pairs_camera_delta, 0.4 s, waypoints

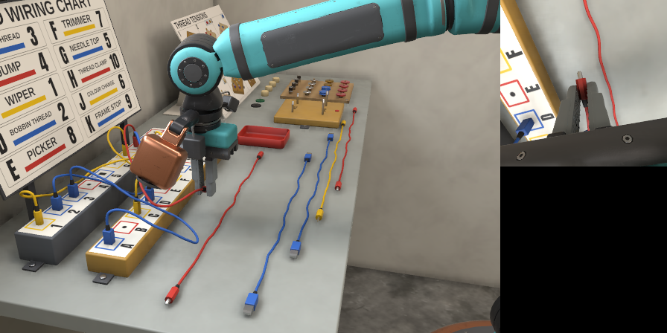R -80 37 883, 1 89 46, 95 14 -29, 11. Base. Camera 455, 0 -91 -41

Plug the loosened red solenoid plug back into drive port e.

position x=-7 y=-39 z=-2 rotation rx=-23.5 ry=+15.1 rz=+22.3 grip=-11 | base forward=+0 left=+0 turn_left=+0.0
